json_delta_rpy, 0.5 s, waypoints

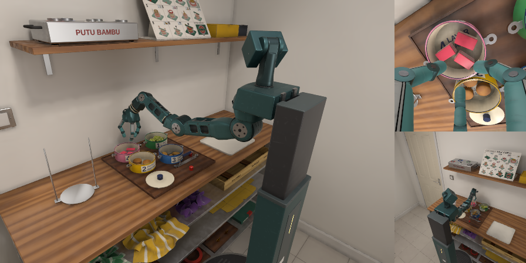R 726 132 144, 5 12 -99, -81 -58 -11, 48, tips 0 -33 152, 28 16 152, -28 16 152. Base. Camera -376 801 760, 61 -68 -42, -73 -68 4

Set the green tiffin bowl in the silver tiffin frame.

{"arm": {"position": {"x": 1.5, "y": -17.8, "z": -3.0}, "rotation": {"roll": -1.1, "pitch": -1.5, "yaw": 2.3}, "grip": 0.44, "thumb": {"thumb_x": 0.0, "thumb_y": -9.4, "thumb_z": 0.0}, "index": {"index_x": 7.8, "index_y": 4.7, "index_z": 0.0}, "middle": {"middle_x": -9.0, "middle_y": 5.3, "middle_z": 0.0}}}
